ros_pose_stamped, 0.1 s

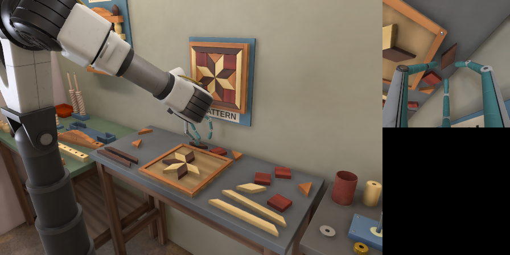R 601 -148 44, 19 -27 -94, 98 5 19, 54, tips 0 -33 199, 29 17 200, -29 17 199. Base. Camera -253 -787 563, 71 58 -40, 62 -78 -4
pose: {position: {x: 0.6009, y: -0.1478, z: 0.0436}, orientation: {x: 0.689, y: 0.704, z: -0.030, w: 0.166}}
gripper: {position: 0.0537}
thumb: {thumb_x: 0.0000, thumb_y: -0.0333, thumb_z: 0.1994}
index: {index_x: 0.0288, index_y: 0.0169, index_z: 0.2001}
middle: {middle_x: -0.0286, middle_y: 0.0167, middle_z: 0.1994}
base: {forward: 0.0000, left: 0.0000, turn_left: 0.000}

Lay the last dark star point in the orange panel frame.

pose: {position: {x: 0.6046, y: -0.1460, z: 0.0415}, orientation: {x: 0.679, y: 0.713, z: -0.030, w: 0.170}}
gripper: {position: 0.0533}
thumb: {thumb_x: 0.0000, thumb_y: -0.0337, thumb_z: 0.1994}
index: {index_x: 0.0281, index_y: 0.0164, index_z: 0.2000}
middle: {middle_x: -0.0287, middle_y: 0.0168, middle_z: 0.1994}
base: {forward: 0.0000, left: -0.0001, turn_left: 0.000}
